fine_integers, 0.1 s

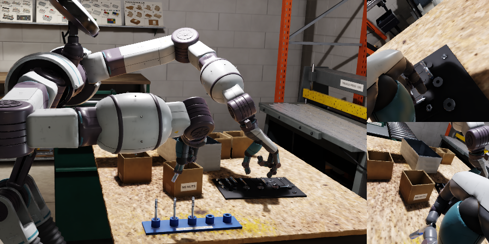R 496 -376 176, -21 22 -95, 32 94 14, 0, tips 24 45 132, 27 70 135, 9 56 79. L 784 -28 63, -17 -4 -98, -97 -18 18, 41, tips 22 -16 147, 22 -100 148, 9 -55 93. Base. Camera 482 -1726 615, 1 98 -21, 100 0 4
49600,-37579,17562,-4481,-28535,-2688,0,2388,4474,13224,2718,7002,13501,899,5567,7927,78437,-2838,6260,23048,-19135,-1633,4123,2167,-1567,14657,2155,-9991,14843,874,-5468,9286,0,0,0

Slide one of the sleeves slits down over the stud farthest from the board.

47016,-40774,16245,-5115,-26827,-2021,0,2517,5192,12935,2818,6270,13140,901,5509,7947,78386,-2839,6114,23046,-19167,-1630,4127,2163,-1561,14655,2105,-9984,14839,875,-5454,9249,1,8,2
